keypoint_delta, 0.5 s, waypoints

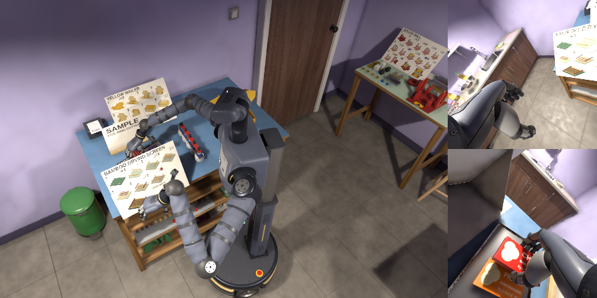R -534 1494 1301, 0 100 0, -77 0 -64, 53, tips 15 12 124, 21 79 125, 4 79 125, -13 79 121, -28 75 109. L -291 1195 726, 0 100 -1, 100 0 -4, 69, tips 15 -5 124, 21 -89 125, 4 -89 125, -13 -90 122, -27 -89 109. Base. Camera 2397, 0 74 67, 100 0 0

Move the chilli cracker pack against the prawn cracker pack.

R532533532488500490511500509t500515498i500492499m500495499r500497499l500500500 L500500500t500501500m500499501r500501500l499497499 B500500500
